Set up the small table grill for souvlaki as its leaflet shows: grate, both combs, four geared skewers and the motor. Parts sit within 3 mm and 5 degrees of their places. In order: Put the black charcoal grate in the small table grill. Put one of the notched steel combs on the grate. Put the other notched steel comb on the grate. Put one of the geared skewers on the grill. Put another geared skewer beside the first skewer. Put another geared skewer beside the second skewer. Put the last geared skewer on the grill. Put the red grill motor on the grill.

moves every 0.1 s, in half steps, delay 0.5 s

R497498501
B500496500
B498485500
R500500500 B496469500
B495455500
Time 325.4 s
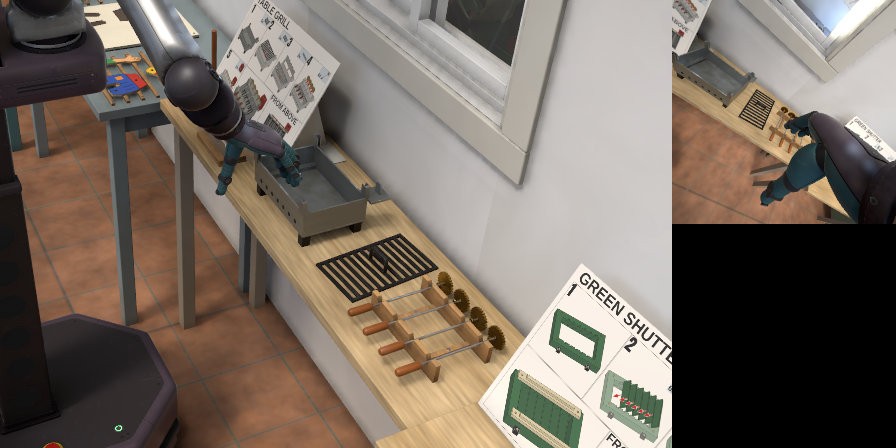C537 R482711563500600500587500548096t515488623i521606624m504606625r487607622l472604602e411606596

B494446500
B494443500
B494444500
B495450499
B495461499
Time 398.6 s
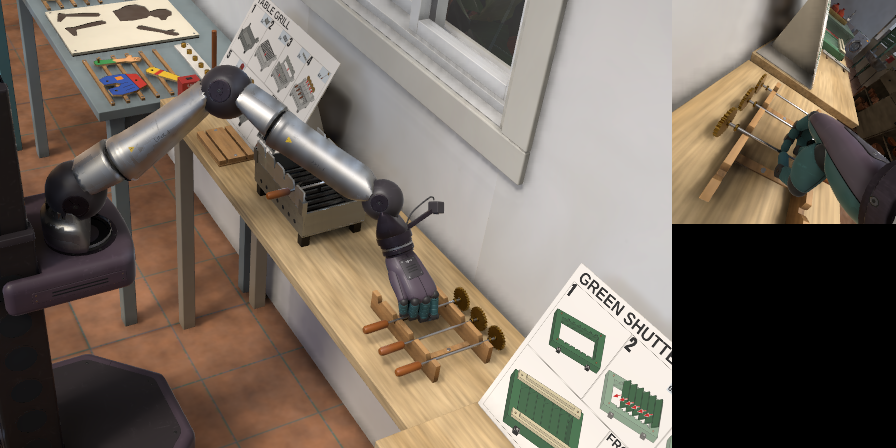C537 R561784570511599506548500412000t518537606i519553608m507544569r490540561l479540555e463704625

R425428606m500501499r500501499
R420434613
R417442616
R417446618
R417452618
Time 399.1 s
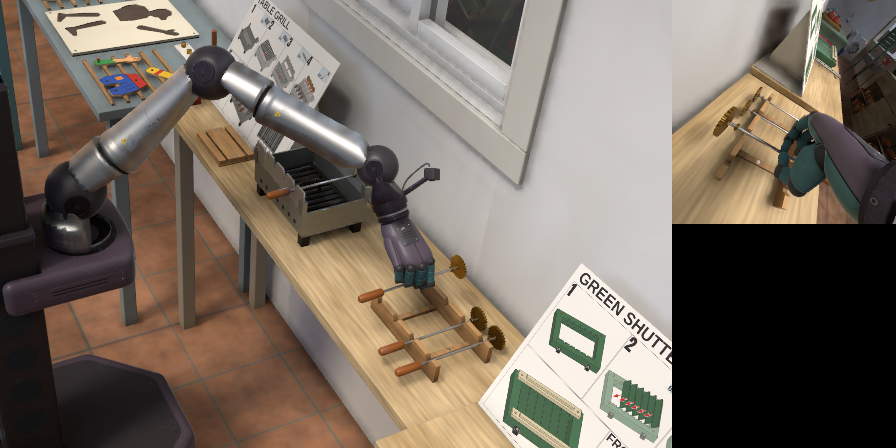C537 R555768579511599506548500412000t518537606i519552608m507544565r490541558l478541552e454694630

R414454620
R414458620
R413462622
R413466622
R415470624
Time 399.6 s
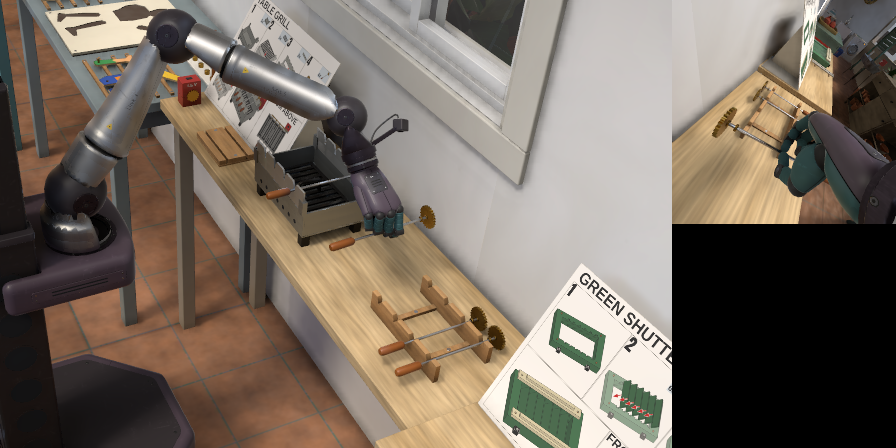C537 R540757601511599506549500413000t518537606i519552608m507545564r490542557l478541552e435684641

R413474624
R413480624
R416490620
R421504611
R439524588
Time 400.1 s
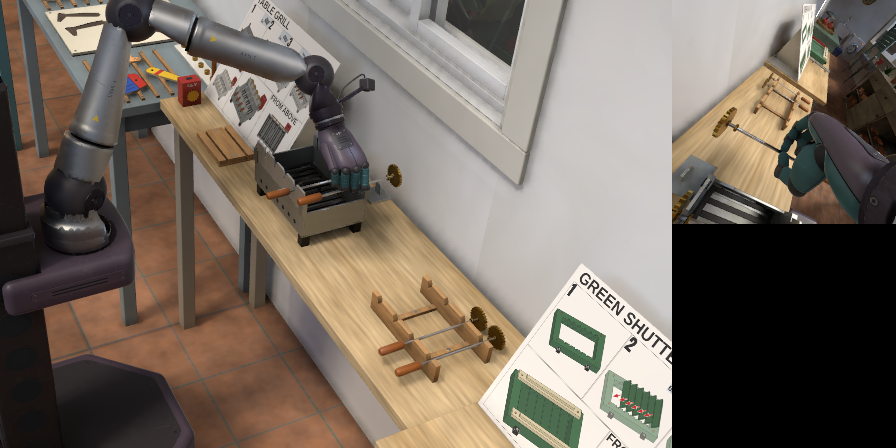C537 R524750624511599506549500413000t518537606i519552608m507545564r490542557l478541552e416678645

R456540560
R475548532
R487544515
R495530503
hold
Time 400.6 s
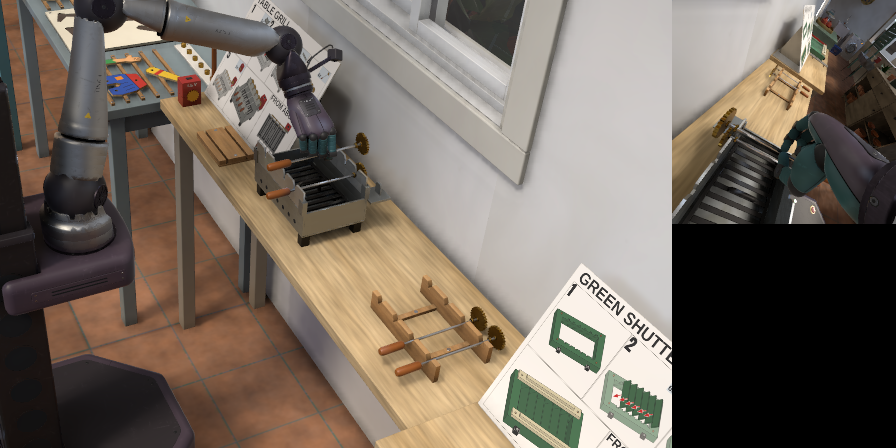C537 R509749647511599506549500413000t518537606i519552608m507545564r490542557l478541552e404676646

hold
hold
hold
hold
hold
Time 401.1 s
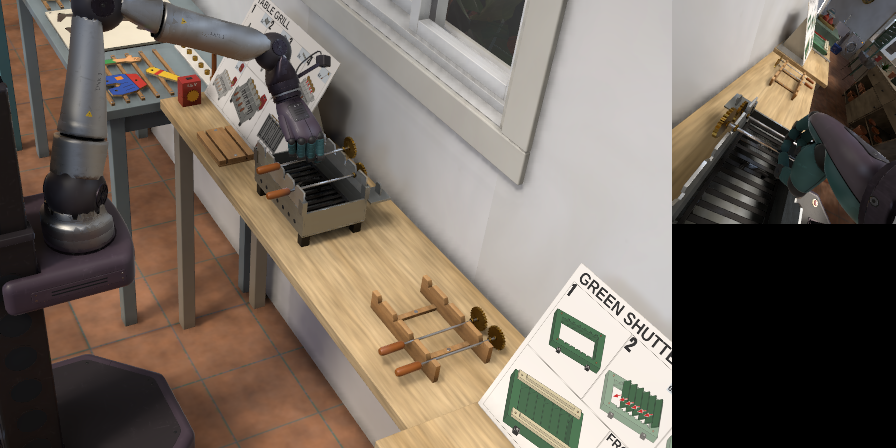C537 R506757651511599506549500413000t518537606i519552608m507545564r490542557l478541552e403677649

hold
hold
R499498496
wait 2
R502508494499502502500
R502518494
R502528494
R501532496499502502500
R499532497
R499530497
R499520497
